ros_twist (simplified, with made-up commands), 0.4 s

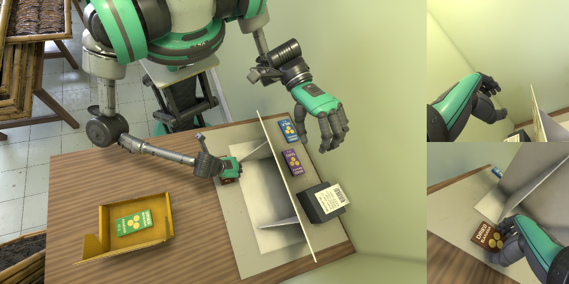R 430 -64 865, 0 0 -100, 29 96 0, 52, tips 16 15 124, 21 81 126, 4 82 125, -13 81 121, -28 80 109. L 541 42 1223, 70 -11 -71, -70 12 -71, 42, tips 14 -19 124, 21 -75 125, 4 -75 125, -12 -76 122, -27 -78 109. Base. Camera 537 -296 1606, -28 32 -91, 55 83 12

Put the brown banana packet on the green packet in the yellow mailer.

right_twist: {linear: {x: 0.000, y: 0.000, z: 0.111}, angular: {x: 0.00, y: 0.00, z: 0.00}}
right_gripper: {position: 0.036}
right_thumb: {thumb_x: -0.001, thumb_y: 0.007, thumb_z: -0.001}
right_index: {index_x: 0.000, index_y: -0.006, index_z: -0.001}
right_middle: {middle_x: 0.000, middle_y: -0.004, middle_z: -0.001}
right_ring: {ring_x: 0.000, ring_y: 0.000, ring_z: 0.000}
right_little: {little_x: 0.000, little_y: -0.003, little_z: 0.000}
left_twist: {linear: {x: 0.000, y: 0.000, z: 0.000}, angular: {x: 0.00, y: 0.00, z: 0.00}}
left_gripper: {position: 0.042}
left_thumb: {thumb_x: 0.000, thumb_y: 0.000, thumb_z: 0.000}
left_index: {index_x: 0.000, index_y: 0.000, index_z: 0.000}
left_middle: {middle_x: 0.000, middle_y: 0.000, middle_z: 0.000}
left_ring: {ring_x: 0.000, ring_y: 0.000, ring_z: 0.000}
left_little: {little_x: 0.000, little_y: 0.000, little_z: 0.000}
cmd_vel: {linear: {x: 0.000, y: 0.000}, angular: {z: 0.000}}
